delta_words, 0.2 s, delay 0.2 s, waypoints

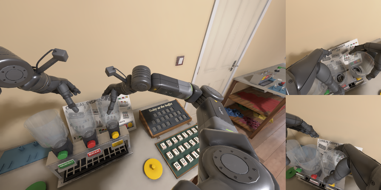R -166 299 384, -53 82 -23, -45 -4 89, 96, tips 15 -10 123, 21 105 124, 4 100 126, -13 99 122, -28 97 106. L -263 251 344, 32 94 14, 44 -2 -90, 96, tips 15 22 118, 21 -115 120, 4 -116 119, -13 -117 115, -28 -113 95. Base. Head -41 32. Camera 677, 0 54 84, 100 -1 0

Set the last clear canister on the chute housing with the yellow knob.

R down 1 tipaway 0 close 13t497508501i500490503m500491500r500496501l500501499 L right 0t500502499i500496497m500501501r500501501l500500500 B500500500 E501500
